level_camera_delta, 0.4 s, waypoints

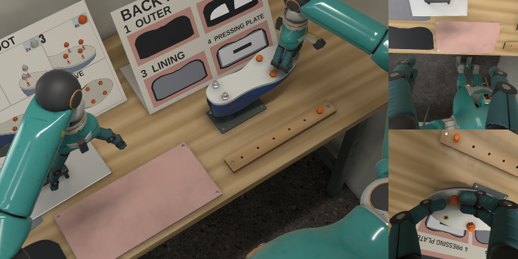R 195 1249 961, 0 100 0, -56 0 -83, 21, tips 0 -20 129, 12 18 131, -12 18 130. L -246 1029 560, 0 100 0, 86 0 52, 126, tips 0 75 145, 12 -74 147, -12 -74 147. Base. Camera 1386, -3 85 52, 100 4 0

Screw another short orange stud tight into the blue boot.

R499500500500396500501t500500500i500500500m500500500 L500500500
